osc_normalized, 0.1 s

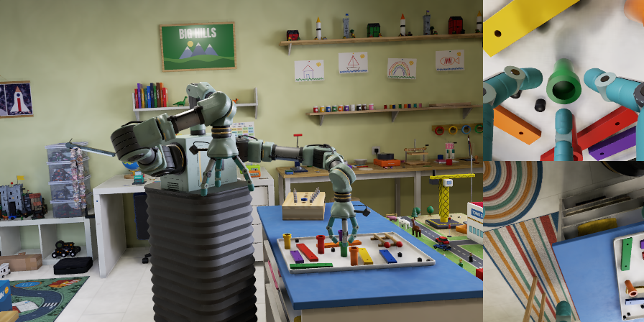R 443 -276 331, 0 0 -100, 0 100 0, 142, tips 0 -82 147, 71 41 147, -71 41 147. L 556 211 65, 0 0 -100, 61 -80 0, 44, tips 0 30 147, 26 -15 147, -26 -15 147. Base. Camera 1398 -1209 557, -68 72 -11, 73 68 -5

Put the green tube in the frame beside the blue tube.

[0.000, 0.000, 0.000, 0.000, 0.000, 0.000, -1.00, 0.000, 0.000, 0.000, 0.000, 0.000, 0.000, 0.000, 0.000, 0.000, 0.000, 0.000, 0.000, 0.000, 0.000, 0.000, 0.38, 0.000, 0.000, 0.000, 0.000, 0.000, 0.000, 0.000, 0.000, 0.000, 0.000, 0.000, 0.000]
